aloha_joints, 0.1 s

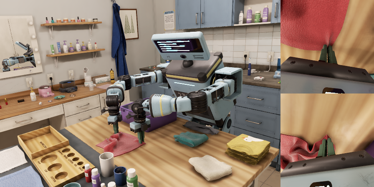R joints 119 28 -97 72 -88 83 -79, 616 -188 18, -1 0 -100, -84 -55 1, 4. L joints 117 8 -93 67 88 -85 -33, 588 21 19, 1 0 -100, -100 4 -1, 4. Torso joints 362. Base. Camera 1298 904 619, -61 -74 -27, -76 65 -7
[2.044, 0.140, -1.630, 1.175, 1.540, -1.486, -0.574, 0.04, 2.081, 0.483, -1.692, 1.259, -1.535, 1.452, -1.378, 0.04, 0.362, 0.000, 0.000, 0.000]

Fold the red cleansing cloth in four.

[2.071, 0.154, -1.609, 1.203, 1.554, -1.519, -0.562, 0.02, 2.114, 0.510, -1.685, 1.315, -1.525, 1.485, -1.227, 0.02, 0.363, 0.000, 0.000, 0.000]
